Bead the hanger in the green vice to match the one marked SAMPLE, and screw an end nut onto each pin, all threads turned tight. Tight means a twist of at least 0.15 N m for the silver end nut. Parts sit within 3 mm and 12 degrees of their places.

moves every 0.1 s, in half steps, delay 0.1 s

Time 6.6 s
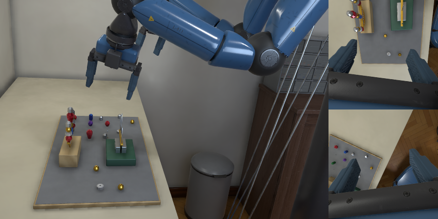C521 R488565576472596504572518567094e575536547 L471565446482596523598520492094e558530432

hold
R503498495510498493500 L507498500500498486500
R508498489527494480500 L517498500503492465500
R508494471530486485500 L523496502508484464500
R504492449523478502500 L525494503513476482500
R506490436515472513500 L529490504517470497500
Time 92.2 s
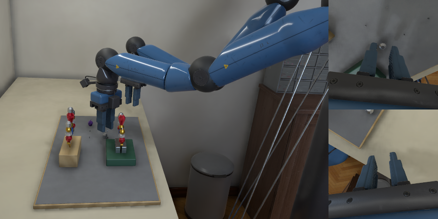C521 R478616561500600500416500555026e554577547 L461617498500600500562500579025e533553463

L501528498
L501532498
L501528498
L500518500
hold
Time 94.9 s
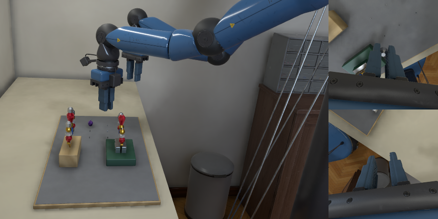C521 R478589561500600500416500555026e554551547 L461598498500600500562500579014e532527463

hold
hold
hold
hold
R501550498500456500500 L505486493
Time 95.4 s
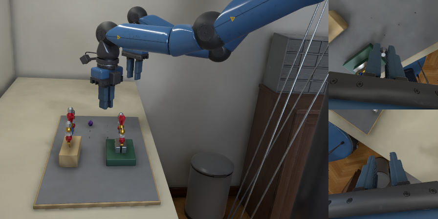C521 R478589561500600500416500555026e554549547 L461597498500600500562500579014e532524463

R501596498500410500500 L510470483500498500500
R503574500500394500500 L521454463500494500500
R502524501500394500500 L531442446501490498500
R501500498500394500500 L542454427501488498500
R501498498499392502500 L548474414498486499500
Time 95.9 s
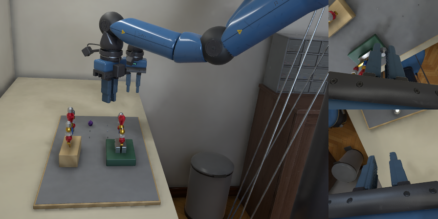C521 R477602561500600500401500485026e556550547 L465587490499600501559500581014e538534457

R501500498499392502500 L552492409498484499500
R502500501500394500500 L549506410500484497500
R502498501500394500500 L546526415500486497500
R500498500500394500500 L540540426498488499500
R500500500500394500500 L530536448498492499500
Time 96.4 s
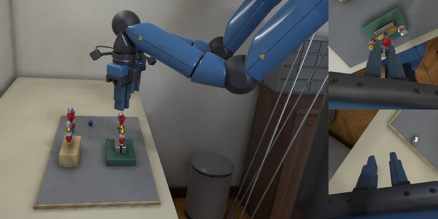C521 R478602561500600500461500408026e556550547 L478586467500600501547499588014e552548444

R500500500500400500500 L518526468498496499500
R500500500500438500500 L508514486500498500500
hold
hold
R500498500500500500500
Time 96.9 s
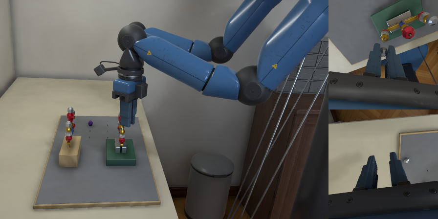C521 R478602561500600500528500404026e556550546 L482593459500600500543500590014e558552440

hold
R500498500500492500500 L499500502
R502500501500456500500 L489502505
R502500501500416500500 L480504511
R500500500500398500500 L484510508
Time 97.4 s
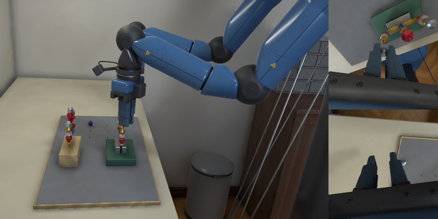C521 R478602561500600500549500413026e556550547 L481593459500600500543500590014e557551441

R500500500500394500500 L492512504
R500500500500392500500 L497510500
R501498498499392502500 L500508500
R501498498499394502500 L502508501
R502500501500394500500 L502506501
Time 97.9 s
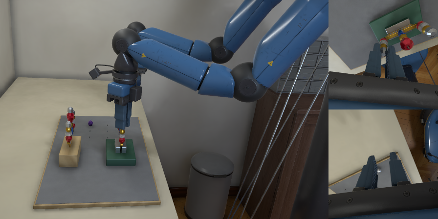C521 R478602561500600500600500496026e556551546 L479596460500600500543500590014e555550441

R499500502500394500500 L500504500
R500498500500394500500
R500498500500394500500
R500500500500400500500
R500500500500438500500
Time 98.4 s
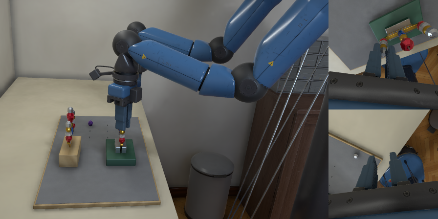C521 R478602561500600500557500582026e556550546 L479596460500600500543500590014e556550441

R500500500500478500500
hold
hold
R494508491500498500500 L500500500500546500500
R489516478500494500500 L500500500500592500500
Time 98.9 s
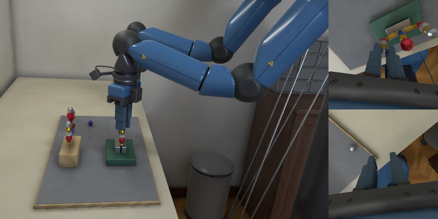C521 R478602561500600500541500591026e556551546 L479596460500600500547500588014e556550441

R479530461500490500500 L500500500500608500500
R470542445500484500500 L500500500500610500500
R468548438500482500500 L500500500500610500500
R469544439499482502500 L502500501500610500500
R476532454499486502500 L502500501500610500500
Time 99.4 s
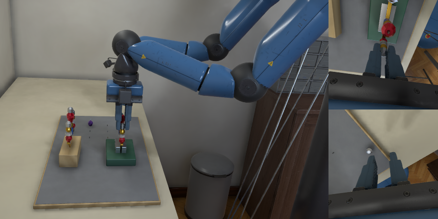C521 R471613548501600500529500596026e551548543 L479597460500600500600500505014e555550441

R485520472499492502500 L502500501500610500500
R494508488 L502500501500610500500
R500502497 L502500501500610500500
L502500501500610500500
L502500501500610500500
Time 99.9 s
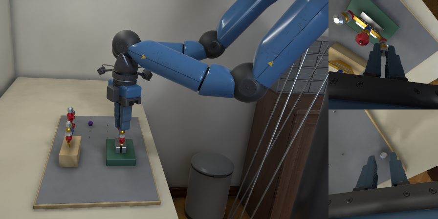C521 R468617542500600500524500597026e547545540 L479597460500600500555500416014e555550441

L503500500500610500500
L503500500498610499500
L503500500498610499500
L503500500500610500500
L503500500500610500500
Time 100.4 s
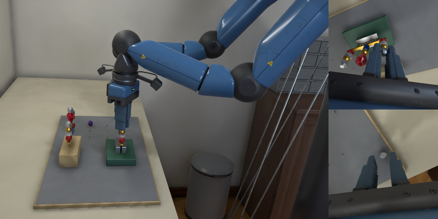C521 R468617542500600500524500597026e547545540 L479597460500600500455500411014e555550441

L503500500500610500500
L503500500498610499500
L501500498498610499500
L501500498500610500500
L501500498500610500500
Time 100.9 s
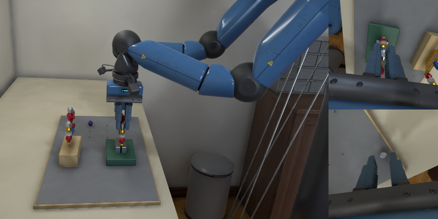C521 R468617542500600500524500597026e547545540 L479597461500600500400500494014e555550441

L501500498500610500500
L501500498500610500500
L501500498500610500500
L501500498500610500510
L501500498500610500508
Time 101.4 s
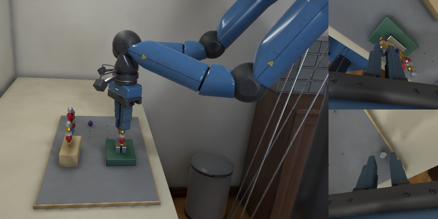C521 R468617542500600500524500597026e547545540 L479597460500600500445500583014e556550441

L500500500500602500500
L500500500500564500500
hold
L500498500
hold
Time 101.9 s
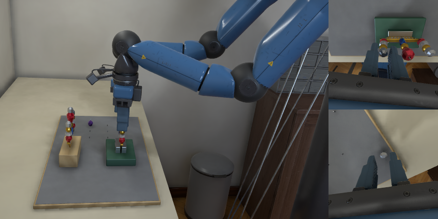C521 R468617542500600500524500597026e547545540 L479597460500600500501500600022e555550441

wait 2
L500500500500454500500
L500500500500408500500
L500500500500392500500
L500498500500392500500
L501498498500390500500
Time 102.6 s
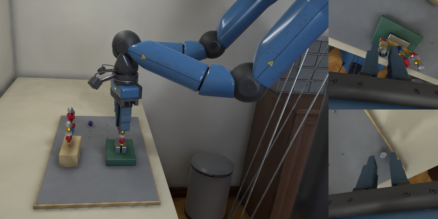C521 R468617542500600500524500597026e547545540 L479597460500600500449500586022e555550441

L501500498500390500500
L500500500500390500500
L500500500500390500500
L502500501500392500500
L502500501500390500500
